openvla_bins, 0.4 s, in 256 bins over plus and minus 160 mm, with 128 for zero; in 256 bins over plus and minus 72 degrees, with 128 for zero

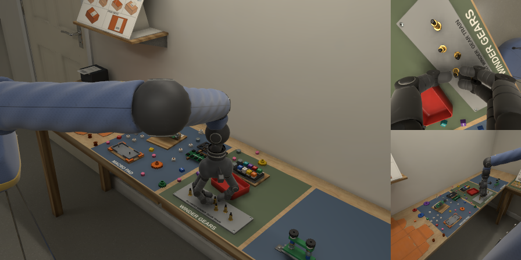R 65 238 1388, -1 87 49, -100 4 -9, 12, tips 0 -19 159, 15 16 160, -15 15 159. Base. Camera 1699, 1 -87 -49

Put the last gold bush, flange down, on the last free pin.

125 93 122 128 129 129 31 128 127 128 128 131 128 128 132 129 128 128 128
